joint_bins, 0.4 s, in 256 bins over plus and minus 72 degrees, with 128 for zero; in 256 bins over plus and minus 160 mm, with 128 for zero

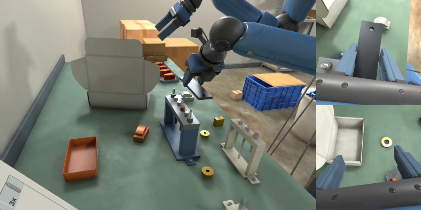R joints 11 6 112 4 -73 161, 608 -299 267, 72 -6 -69, 8 -98 17, 94. L joints -20 10 89 33 -77 122, 505 -71 151, 14 -62 -77, -98 -21 0, 44. Torso joints 845. Base. Camera 646 540 399, -4 -87 -49, -100 3 3

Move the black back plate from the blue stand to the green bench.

128 128 128 128 128 128 255 121 129 100 132 154 118 91 128 128 128 128
